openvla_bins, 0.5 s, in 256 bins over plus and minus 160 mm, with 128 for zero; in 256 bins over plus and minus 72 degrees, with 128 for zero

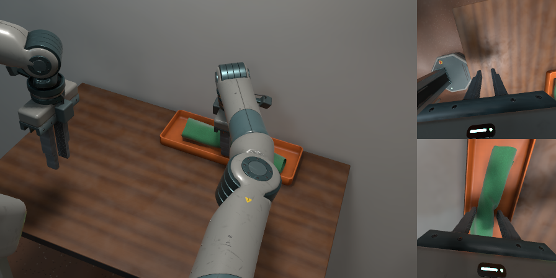R 60 7 1341, 2 57 82, -36 77 -53, 62. L -325 40 1049, -8 75 66, 39 -58 72, 28. Camera 909, 8 -75 -66

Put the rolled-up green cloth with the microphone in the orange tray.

137 106 72 128 128 128 123 128 128 128 128 128 128 55
